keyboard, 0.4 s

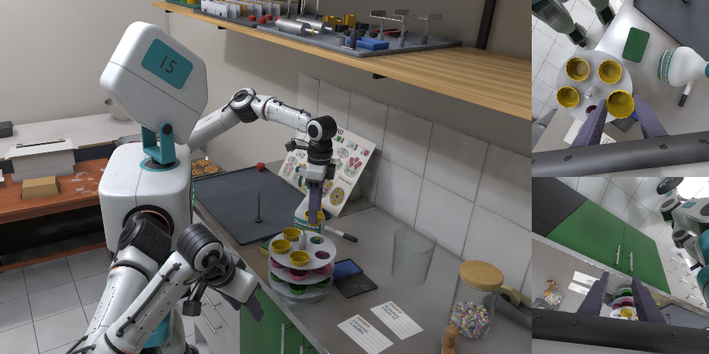R -26 666 751, 29 87 41, -81 0 59, 44. L 150 669 1148, -1 100 0, 27 0 96, 50. Base. Camera 878, 1 43 90, 100 -2 0

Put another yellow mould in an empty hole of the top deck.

L> d9 r1 s12 x6
